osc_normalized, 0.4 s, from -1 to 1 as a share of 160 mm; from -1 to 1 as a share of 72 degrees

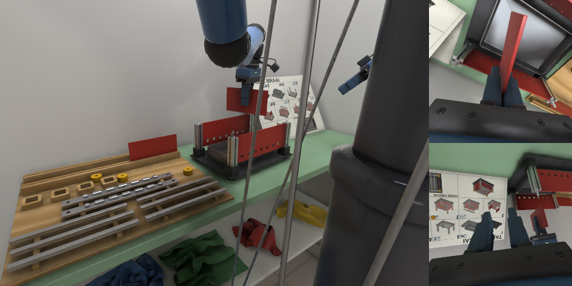R 432 -361 251, 47 53 -70, -75 66 0, 26. L 536 -40 200, 6 5 -100, -67 74 0, 7. Base. Camera -283 260 362, 91 -20 -35, -22 -98 0

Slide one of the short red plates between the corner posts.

[0.000, 0.000, 0.000, 0.000, 0.000, 0.000, 0.44, -0.014, -0.449, 0.025, 0.001, -0.002, -0.191, 0.99, 0.000, 0.000, 0.000]
